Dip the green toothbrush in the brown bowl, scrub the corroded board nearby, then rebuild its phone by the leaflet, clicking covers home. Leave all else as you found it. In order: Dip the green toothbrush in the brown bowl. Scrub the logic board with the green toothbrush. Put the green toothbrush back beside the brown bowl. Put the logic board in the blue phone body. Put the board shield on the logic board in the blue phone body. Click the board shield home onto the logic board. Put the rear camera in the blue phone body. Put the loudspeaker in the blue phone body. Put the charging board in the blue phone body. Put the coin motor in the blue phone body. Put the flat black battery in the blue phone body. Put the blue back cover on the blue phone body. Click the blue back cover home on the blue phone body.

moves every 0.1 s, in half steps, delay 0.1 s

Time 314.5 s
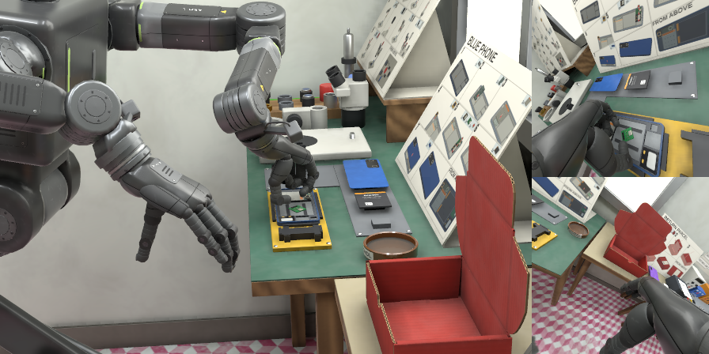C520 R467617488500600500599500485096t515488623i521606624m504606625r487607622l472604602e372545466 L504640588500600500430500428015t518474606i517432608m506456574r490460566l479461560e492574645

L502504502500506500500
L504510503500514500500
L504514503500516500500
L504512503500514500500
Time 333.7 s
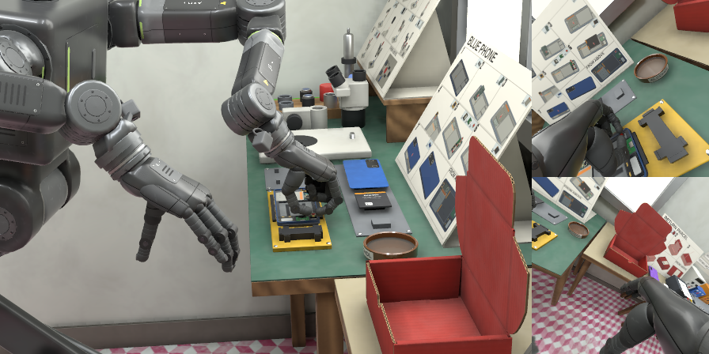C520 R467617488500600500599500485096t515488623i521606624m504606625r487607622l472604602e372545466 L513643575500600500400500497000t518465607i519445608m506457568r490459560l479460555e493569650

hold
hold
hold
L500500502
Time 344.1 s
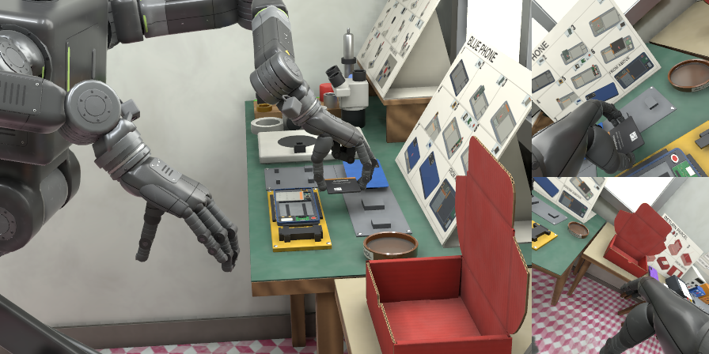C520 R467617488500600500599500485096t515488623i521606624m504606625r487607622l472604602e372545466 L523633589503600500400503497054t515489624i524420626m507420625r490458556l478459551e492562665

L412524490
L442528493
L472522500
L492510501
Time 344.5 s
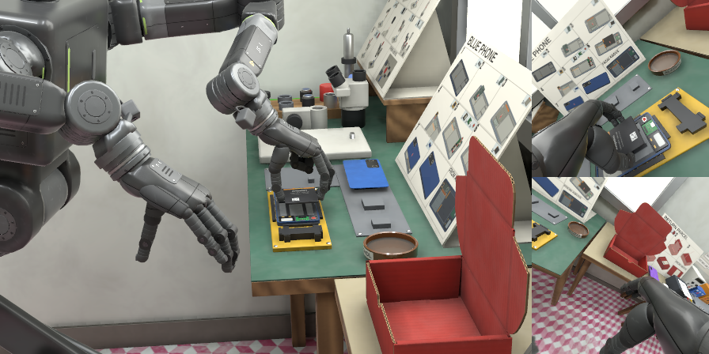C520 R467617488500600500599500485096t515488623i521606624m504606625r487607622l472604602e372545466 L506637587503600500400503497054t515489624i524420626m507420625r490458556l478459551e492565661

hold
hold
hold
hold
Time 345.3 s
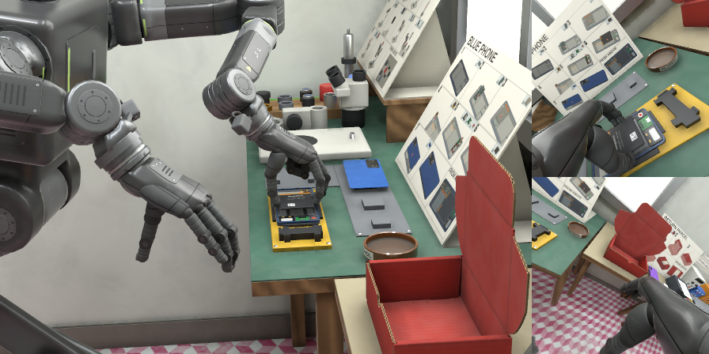C520 R467617488500600500599500485096t515488623i521606624m504606625r487607622l472604602e372545466 L506638586502600500400502497054t515489624i524420626m507420625r490458556l478459551e492566660

L498504502
hold
hold
hold
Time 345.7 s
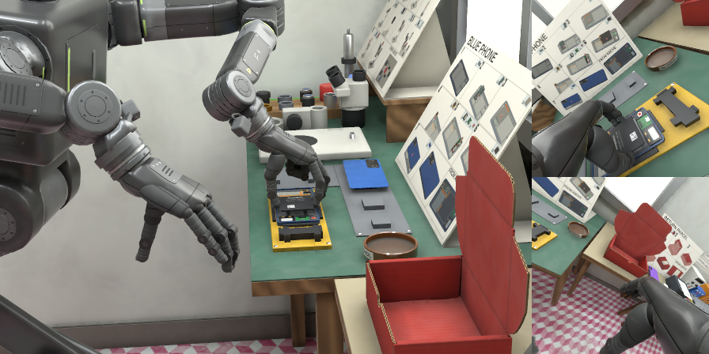C520 R467617488500600500599500485096t515488623i521606624m504606625r487607622l472604602e372545466 L505639586502600500400502497054t515489624i524420626m507420625r490458556l478459551e492566660

hold
hold
hold
Lt500495500i500502500m500503500
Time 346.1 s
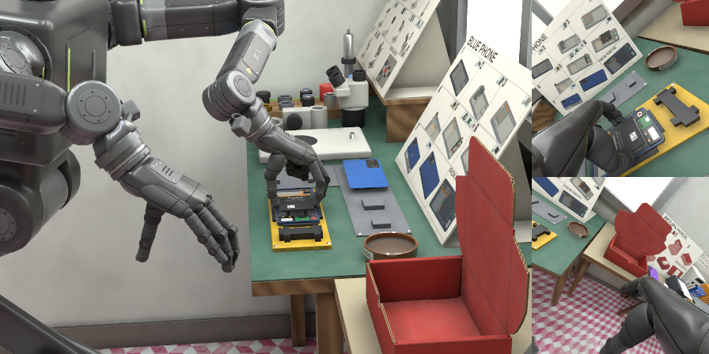C520 R467617488500600500599500485096t515488623i521606624m504606625r487607622l472604602e372545466 L505639586502600500400502497054t515489624i524420626m507420625r490458556l478459551e492566660

Lt500499500i500501500m500501500
Lt500501500i500499500m500499500
Lt500502500i500498500m500498500
Lt500502500i500497500m500497500
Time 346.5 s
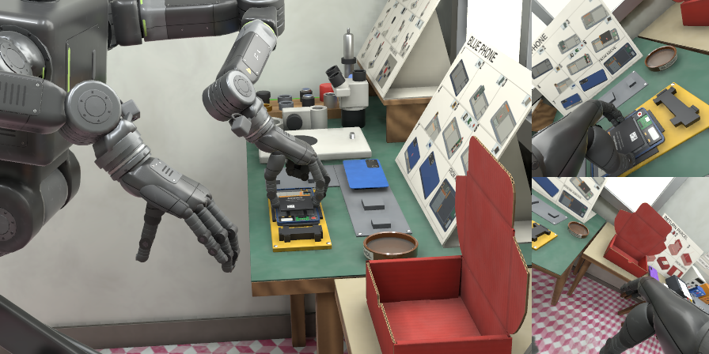C520 R467617488500600500599500485096t515488623i521606624m504606625r487607622l472604602e372545466 L505639586502600500400502497056t515490624i524419626m507419625r490458556l478459551e492566660

Lt500503500i500497500m500497500
Lt500501500i500497500m500497500r500501502l500501502
Lr500502506l501503503
Ll501502505
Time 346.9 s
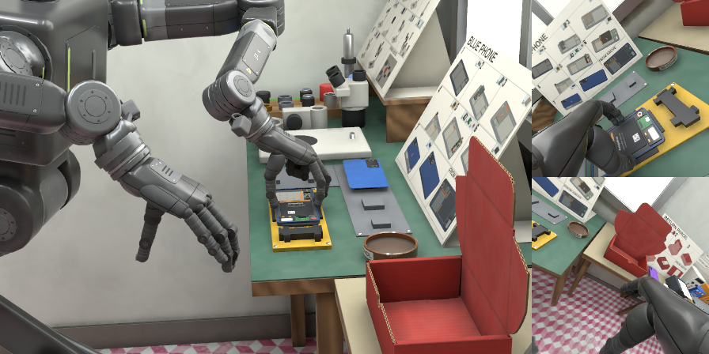C520 R467617488500600500599500485096t515488623i521606624m504606625r487607622l472604602e372545466 L505639586502600500400502497062t515493624i524416626m507416625r490458557l478459551e492566660

Ll501501503
Lr500500502l500500502
Lr500500502l500500502
hold
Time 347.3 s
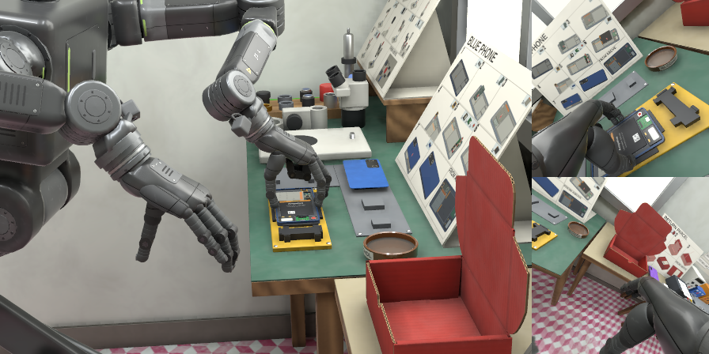C520 R467617488500600500599500485096t515488623i521606624m504606625r487607622l472604602e372545466 L505639586502600500400502497062t515492624i524415626m507415625r490460562l479461556e492566660

Lt500503500i500497500m500497500r500500502l501500502
L498490502t500508500i500491500m500491500r500500502l501500502
L501480504t500508500
L515468521
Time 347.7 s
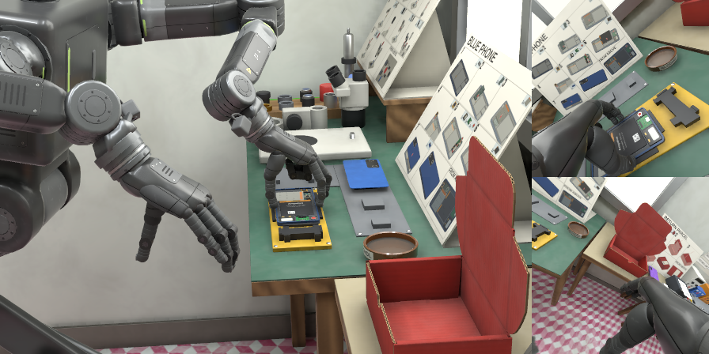C520 R467617488500600500599500485096t515488623i521606624m504606625r487607622l472604602e372545466 L505639586502600500400502497069t515495624i524411626m507412625r490460565l479461558e492566660

L532466542e493472545
L550474565500502500500e487474569
L562488579e481484580
L569498586e478494588
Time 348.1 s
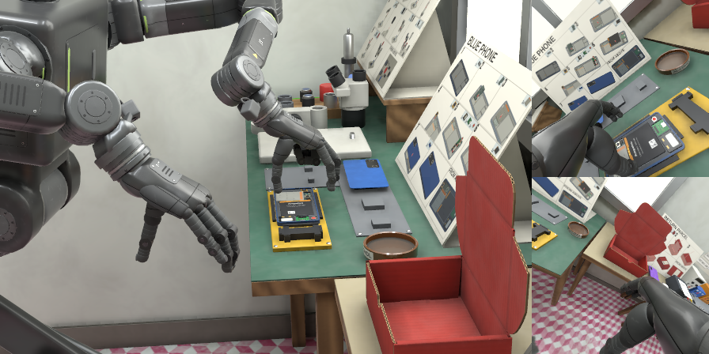C520 R467617488500600500599500485096t515488623i521606624m504606625r487607622l472604602e372545466 L511633593502600500400502497079t515501624i524406626m507406625r490460566l479461559e491561668

L571504588e475498581
L569506586500502500500e471500576
L571504586e471500568
L569504586e472502560
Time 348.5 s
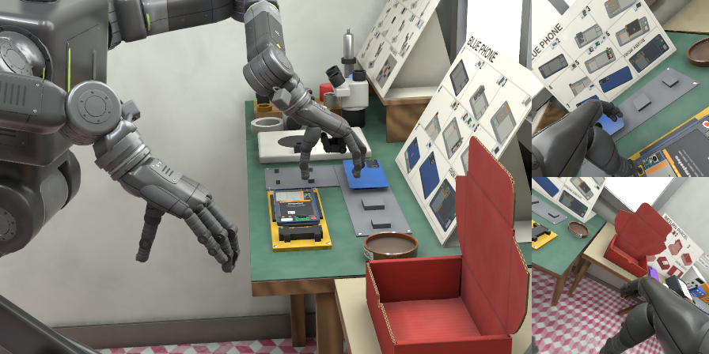C520 R467617488500600500599500485096t515488623i521606624m504606625r487607622l472604602e372545466 L524634609502600500400502498080t515501624i524406626m507406625r490460566l479461559e486561684

L566506583e473504554
L557500572e477502543
L545502558500502500500e483500530
L525504534
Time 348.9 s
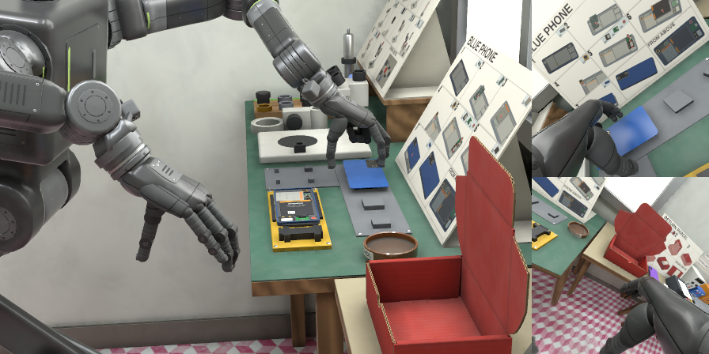C520 R467617488500600500599500485096t515488623i521606624m504606625r487607622l472604602e372545466 L537635625502600500400502499080t515501624i524406626m507406625r490460566l479461559e481561694

L510504514
hold
hold
hold
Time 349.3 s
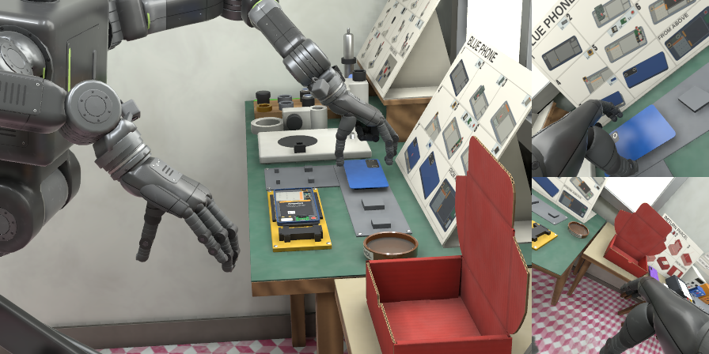C520 R467617488500600500599500485096t515488623i521606624m504606625r487607622l472604602e372545466 L540636629502600500400502500080t515501624i524406626m507406625r490460566l479461559e480562696

L500508498
L501518494498500498500
L501524494
L499522496
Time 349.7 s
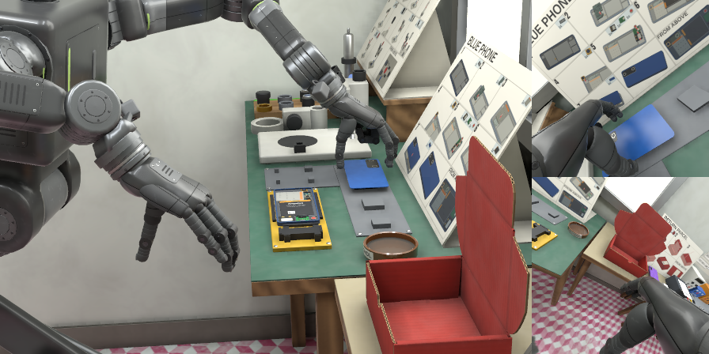C520 R467617488500600500599500485096t515488623i521606624m504606625r487607622l472604602e372545466 L541638628502600500400502500080t515501624i524406626m507406625r490460566l479461559e481563695

L500518500
L498512502
L498506502
hold
